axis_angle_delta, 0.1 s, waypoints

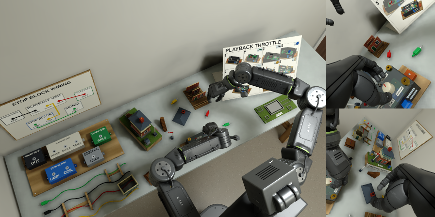R 501 -257 1083, 0 1 -100, 50 87 1, 9, tips 13 24 104, 13 55 105, 6 37 62, -8 34 55, -18 33 50. L 416 -189 951, -1 -1 -100, -88 47 1, 30, tips 12 -18 105, 20 -60 105, 5 -60 105, -8 -34 55, -18 -33 50. Base. Camera 130 383 2256, 36 -33 -87, -64 -76 2

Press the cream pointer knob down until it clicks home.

right position: 0.0 0.0 0.0; rotation: -0.54 -0.65 -0.54 0.3; gripper: 0.9; thumb: -0.1 0.0 0.0; index: 0.0 0.0 0.0; middle: 0.0 0.0 0.0; ring: 0.0 0.0 0.0; little: 0.0 0.0 0.0
left position: -1.1 0.6 0.3; gripper: 3.0; thumb: 0.0 0.0 0.0; index: 0.0 0.1 0.0; middle: 0.0 0.0 0.0; ring: 0.0 0.0 0.0; little: 0.0 0.0 -0.1
base: 0.0 0.0 0.0
